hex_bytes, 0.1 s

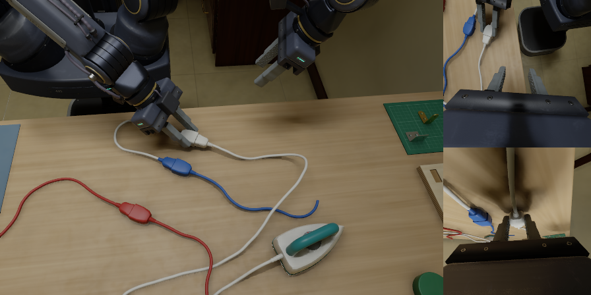R -42 594 383, 63 74 -23, 35 -1 94, 29. L 108 475 467, -50 87 5, 10 0 99, 45. Camera 1400, 5 86 51, 100 -5 0

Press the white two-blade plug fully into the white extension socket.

81281180E80E8037F8FFF800800800800800800977
